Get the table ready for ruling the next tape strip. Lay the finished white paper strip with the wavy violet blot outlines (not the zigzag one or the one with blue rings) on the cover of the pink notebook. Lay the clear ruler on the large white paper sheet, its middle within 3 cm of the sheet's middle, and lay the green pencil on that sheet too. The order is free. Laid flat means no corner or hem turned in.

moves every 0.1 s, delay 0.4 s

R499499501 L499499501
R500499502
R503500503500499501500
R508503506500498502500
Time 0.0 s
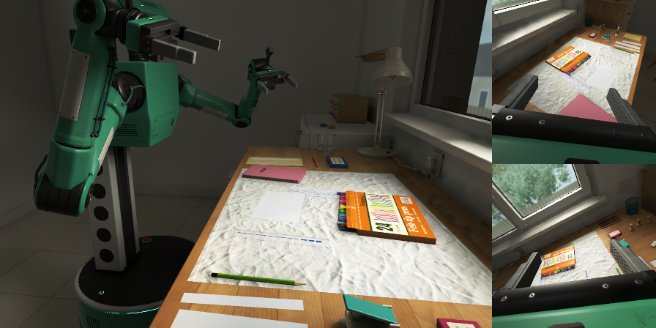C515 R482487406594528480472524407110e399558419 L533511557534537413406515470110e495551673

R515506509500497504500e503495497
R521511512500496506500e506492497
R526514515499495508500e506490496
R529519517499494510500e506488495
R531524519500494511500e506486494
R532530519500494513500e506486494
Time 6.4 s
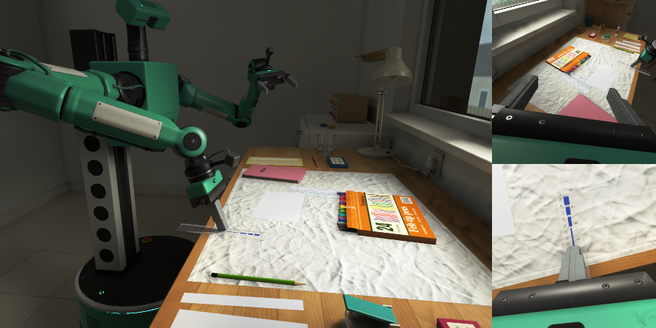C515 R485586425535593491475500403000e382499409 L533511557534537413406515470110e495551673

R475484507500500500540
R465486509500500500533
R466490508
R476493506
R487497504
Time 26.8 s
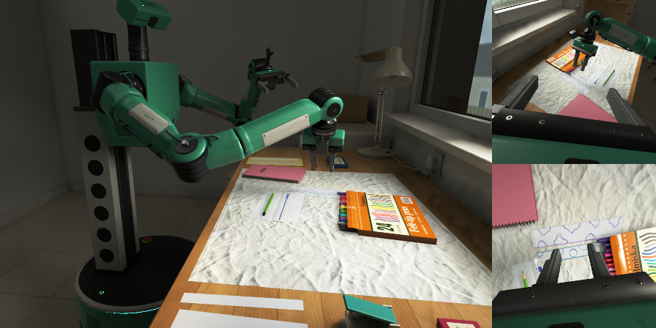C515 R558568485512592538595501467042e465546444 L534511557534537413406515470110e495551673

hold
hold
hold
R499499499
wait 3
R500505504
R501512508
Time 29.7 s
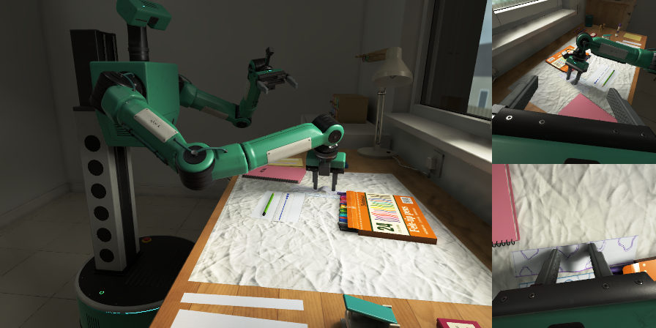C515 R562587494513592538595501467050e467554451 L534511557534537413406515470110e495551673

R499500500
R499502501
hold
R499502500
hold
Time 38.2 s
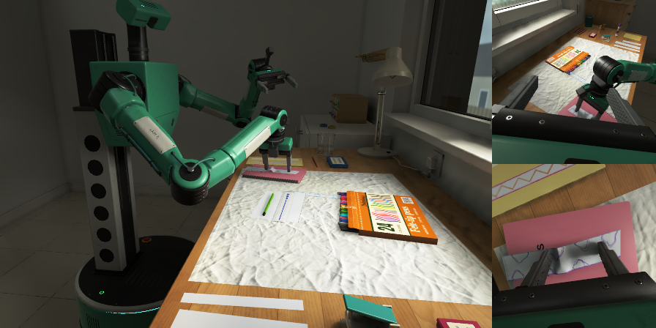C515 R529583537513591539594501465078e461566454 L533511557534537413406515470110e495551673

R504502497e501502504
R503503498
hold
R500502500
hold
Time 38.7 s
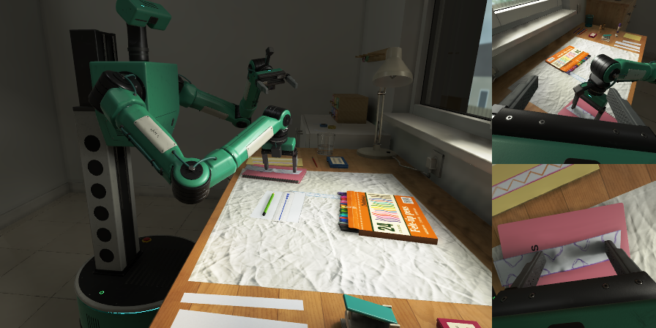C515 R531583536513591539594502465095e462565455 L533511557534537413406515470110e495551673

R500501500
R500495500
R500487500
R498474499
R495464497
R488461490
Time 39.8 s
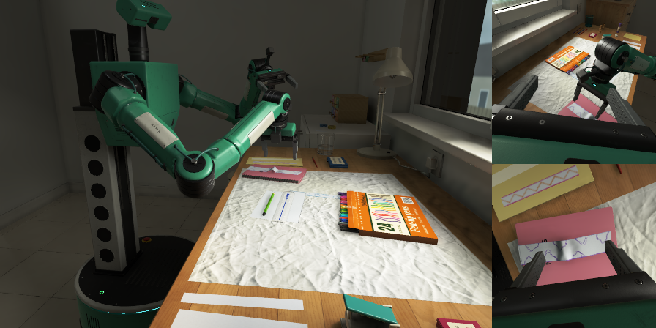C515 R529568533513591538594501465095e465560454 L534511557534537413406515470110e495551673

R483478486e492477479
R488485490e494482485
R494493495
hold
hold
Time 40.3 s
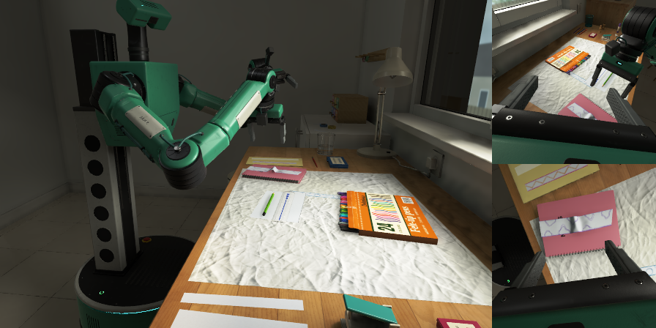C515 R517552522513591538594501465095e460550441 L534511557534537413406515470110e495551673

hold
hold
hold
hold
hold
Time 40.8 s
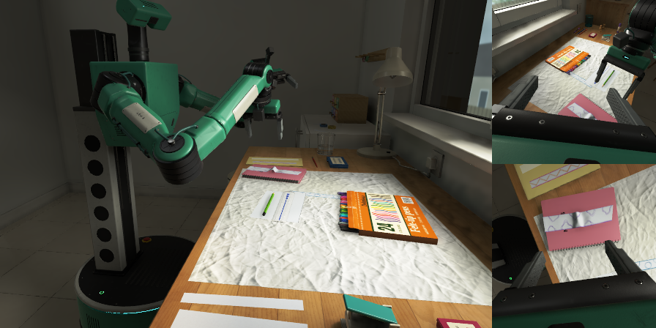C515 R515550520513591538594502465095e458545436 L534511557534537413406515470110e495551673

hold
hold
hold
hold
hold
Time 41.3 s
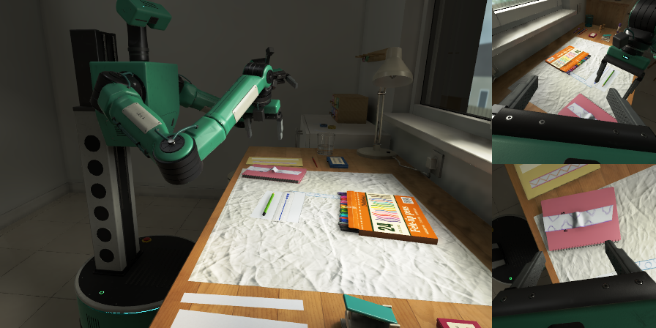C515 R515550520513591538594502465095e458545436 L534511557534537413406515470110e495551673

done
